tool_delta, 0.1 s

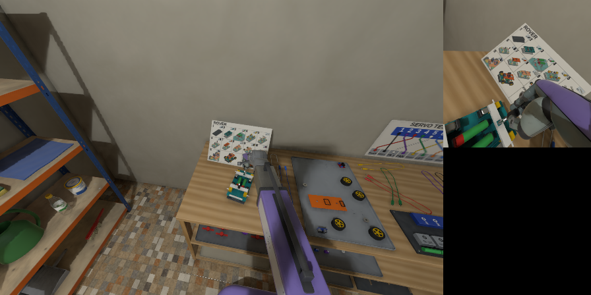R 145 736 679, -1 100 5, -13 -5 99, 8, tips 15 36 121, 24 59 122, 7 59 122, -8 28 65, -17 31 56. Base. Camera 1680, 0 65 76, 100 0 0

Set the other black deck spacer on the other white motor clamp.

R499501503501500500492t501513495i499494498m499493497r500500499l501500501 B500500500
